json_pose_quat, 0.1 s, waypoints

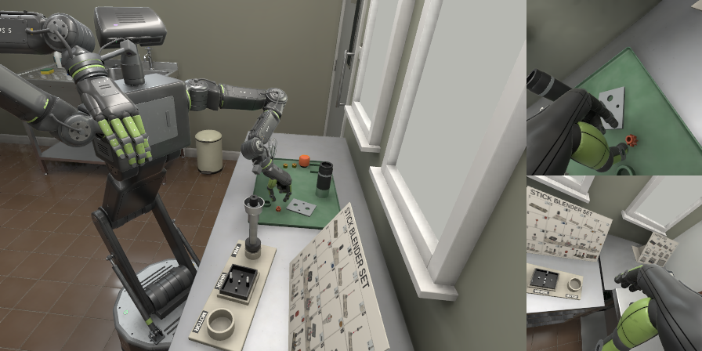R 392 -243 443, 0 0 -100, 100 0 0, 96, tips 15 -12 123, 21 106 124, 4 106 125, -13 107 122, -28 104 102. L 416 275 59, 0 0 -100, -78 -62 0, 14, tips 15 -27 124, 15 -68 126, 6 -43 74, -10 -40 66, -22 -39 59. Base. Camera 953 -516 721, -53 68 -51, 78 63 3
{"right": {"position": [0.392, -0.243, 0.443], "rotation": [0.001, -0.707, -0.707, 0.000], "gripper": 0.096, "thumb": [0.015, -0.012, 0.123], "index": [0.021, 0.106, 0.124], "middle": [0.004, 0.106, 0.125], "ring": [-0.013, 0.107, 0.122], "little": [-0.028, 0.104, 0.102]}, "left": {"position": [0.416, 0.275, 0.059], "rotation": [0.001, 0.900, -0.435, 0.002], "gripper": 0.014, "thumb": [0.015, -0.027, 0.124], "index": [0.015, -0.068, 0.126], "middle": [0.006, -0.043, 0.074], "ring": [-0.010, -0.040, 0.066], "little": [-0.022, -0.039, 0.059]}, "base": [0.000, 0.000, 0.000]}

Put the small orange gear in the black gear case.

{"left": {"position": [0.416, 0.275, 0.053], "rotation": [0.001, 0.900, -0.436, 0.004], "index": [0.015, -0.067, 0.125], "little": [-0.021, -0.039, 0.060]}}
